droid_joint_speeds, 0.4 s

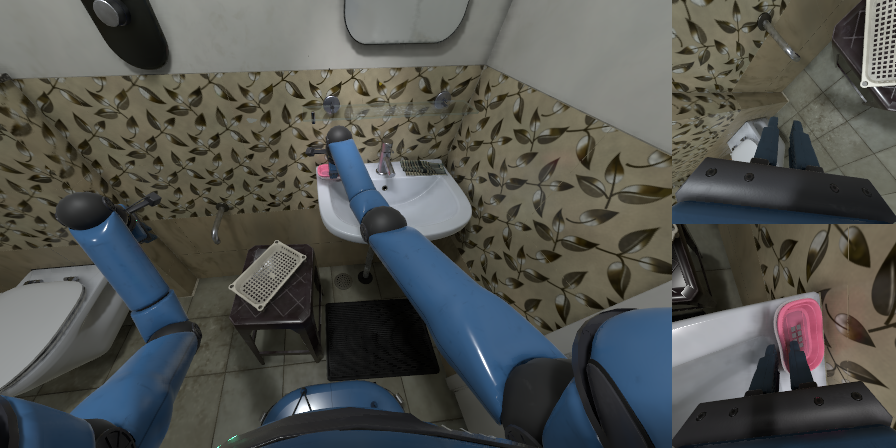R joints -12 66 40 -4 -76 101, 840 -75 873, 50 3 -87, 87 -1 50, 19. L joints 30 33 112 3 -114 97, 568 484 895, 47 22 -85, -69 -51 -51, 19. Torso joints 464. Head -6 48. Camera 109 -8 1389, 67 -7 -74, -11 -99 0

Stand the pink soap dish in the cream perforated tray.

[0.00, 0.10, -0.32, 0.00, 0.21, 0.01, 0.80, 0.00, 0.00, 0.00, 0.00, 0.00, 0.00, 0.80, 0.000, 0.00, 0.00]
